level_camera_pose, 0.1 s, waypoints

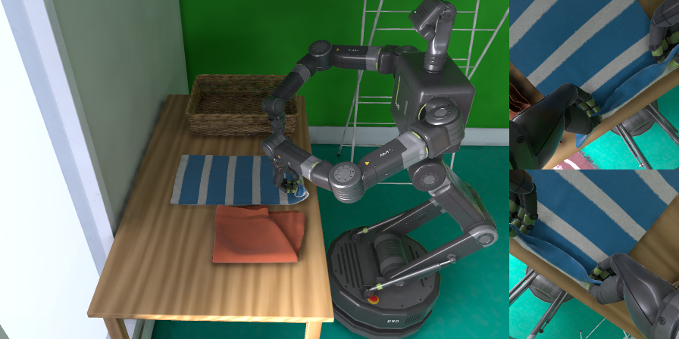R 160 1041 1417, 79 61 -9, -61 78 -8, 1, tips 17 42 122, 22 59 125, 4 57 125, -13 53 122, -27 55 109. L 156 1040 1231, 79 61 7, 61 -78 -11, 2, tips 18 -40 124, 22 -58 125, 4 -55 125, -12 -51 122, -27 -54 110. Base. Camera 1080, 0 62 78, 100 0 0
R540760604579561491439578492001t500500500i500500500m500500500r500500500l500500500 L539760558579561507561422489002t500500500i500500500m500500500r500500500l500500500 B500500500

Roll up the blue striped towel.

R539760604579561491438578492000t499506497i498493498m500498498r500505500l499505500 L539760557579561507562422489000t499490496i499507498m501501499r500495500l500497500
